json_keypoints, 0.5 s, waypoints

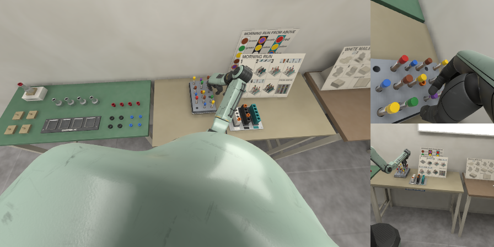R 685 107 151, 16 -5 -99, 27 96 -1, 13, tips 20 34 149, 20 79 150, 8 53 90, -13 49 79. Base. Camera 85 27 853, 39 19 -90, 44 -90 0
{"arm": {"points": [665.1, 113.3, 269.1, 680.3, 91.2, 151.0, 689.2, 122.9, 150.8], "thumb": [19.9, 33.7, 148.9], "index": [20.5, 78.7, 149.8], "middle": [7.8, 52.8, 89.6], "ring": [-13.5, 48.6, 79.4]}, "base": [0.0, 0.0, 0.000]}

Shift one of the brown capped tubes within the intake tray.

{"arm": {"points": [700.7, 241.5, 267.5, 692.9, 226.3, 147.5, 708.1, 255.9, 147.4], "thumb": [19.7, 33.1, 148.9], "index": [20.2, 78.8, 149.7], "middle": [7.7, 52.9, 89.3], "ring": [-13.5, 48.6, 79.5]}}
